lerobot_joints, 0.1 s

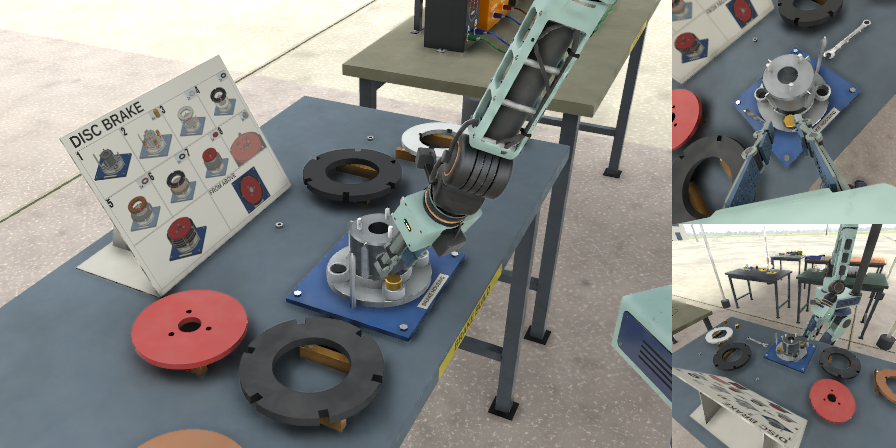R joints -61 28 -5 130 -103 21 142, 386 336 107, 55 13 -82, 23 -97 0, 36. Torso joints 396. Base. Camera -470 687 758, 81 -24 -53, -30 -95 -3
{"j1.pos": -60.9, "j2.pos": 28.4, "j3.pos": -5.2, "j4.pos": 130.3, "j5.pos": -102.5, "j6.pos": 21.2, "j7.pos": 142.1, "grip.pos": 26, "t1.pos": 395.8, "forward.pos": 0.0, "left.pos": 0.0, "turn_left.pos": 0.0}

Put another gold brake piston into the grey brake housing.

{"j1.pos": -60.7, "j2.pos": 28.4, "j3.pos": -5.2, "j4.pos": 130.3, "j5.pos": -102.8, "j6.pos": 21.1, "j7.pos": 142.3, "grip.pos": 26, "t1.pos": 395.8, "forward.pos": 6.3, "left.pos": -17.4, "turn_left.pos": 4.0}
